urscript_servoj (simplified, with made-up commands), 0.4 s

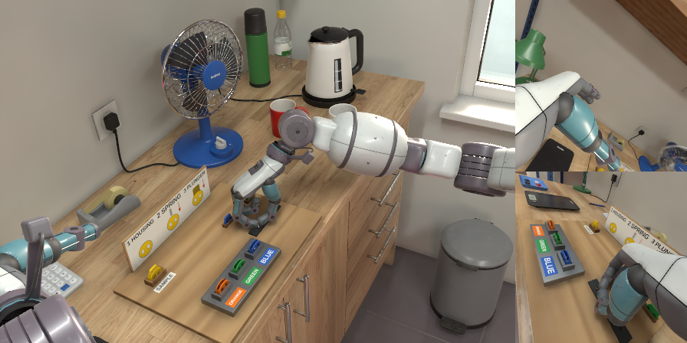R joints 60 44 -26 89 75 -72 -12, 776 -292 15, -11 22 -97, 82 56 4, 0, tips 24 48 133, 28 65 136, 9 54 87. L joints 75 34 -5 104 60 -76 73, 814 241 456, 31 -87 -37, -94 -34 1, 119, tips 21 13 152, 30 -130 154, 6 -130 154. Torso joints 479. Camera 357 549 873, 35 -72 -60, -92 -38 -8
right: servoj([1.0521, 0.7678, -0.4502, 1.5572, 1.3112, -1.2569, -0.2018])
right: rq_move(255)
right: set_thumb([0.024, 0.048, 0.133])
right: set_index([0.028, 0.065, 0.136])
right: set_middle([0.009, 0.054, 0.087])
left: servoj([1.3040, 0.5943, -0.0906, 1.8217, 1.0516, -1.3336, 1.2753])
left: rq_move(0)
left: set_thumb([0.021, 0.013, 0.152])
left: set_index([0.030, -0.130, 0.154])
left: set_middle([0.006, -0.130, 0.154])
set_torso([0.479])

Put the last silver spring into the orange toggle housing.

right: servoj([1.0559, 0.7718, -0.4473, 1.5693, 1.3100, -1.2576, -0.2009])
right: set_thumb([0.024, 0.051, 0.132])
right: set_index([0.029, 0.061, 0.133])
right: set_middle([0.009, 0.054, 0.082])
